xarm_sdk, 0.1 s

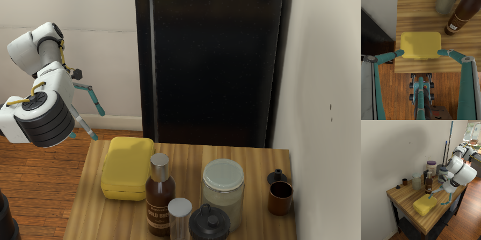R 380 6 187, 49 -1 -87, -45 -86 -24, 105, tips 0 -59 199, 51 30 199, -51 30 199. Base. Camera 727 -1244 1288, -5 76 -64, 100 7 0
arm.set_servo_cartesian([379.5, 6.0, 187.4, -164.4, -25.0, -34.5])
arm.set_gripper_position(510)
arm.move_thumb(0.0, -59.0, 199.3)
arm.move_index(50.8, 29.6, 199.4)
arm.move_middle(-51.0, 29.6, 199.4)
base.move(0.0, 0.0, 0.0)

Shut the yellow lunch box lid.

arm.set_servo_cartesian([378.0, 5.9, 195.5, -165.0, -24.1, -34.3])
arm.set_gripper_position(514)
arm.move_thumb(0.0, -58.5, 199.8)
arm.move_index(51.1, 29.8, 199.4)
arm.move_middle(-51.0, 29.4, 199.5)
